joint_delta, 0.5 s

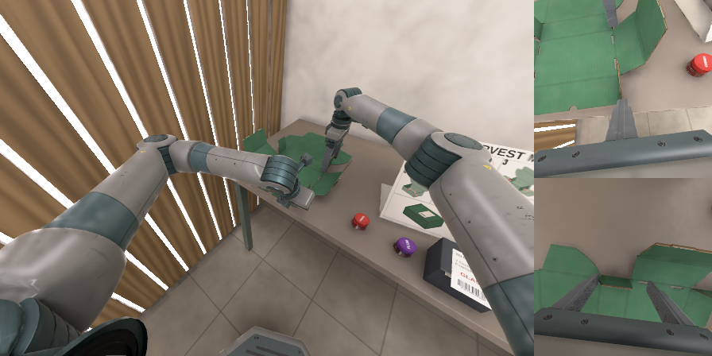R joints 89 8 -85 42 -95 93 -32, 802 -104 58, 0 -1 -100, -92 40 0, 104. L joints 80 25 -86 128 53 -89 77, 551 7 42, 46 -20 -87, -40 -92 0, 0. Torso joints 596. Base. Head 13 42. Camera 138 19 527, 72 17 -67, 23 -97 0

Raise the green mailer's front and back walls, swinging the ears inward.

R510524506572508514549497 L503501504504452509501500 B500500500
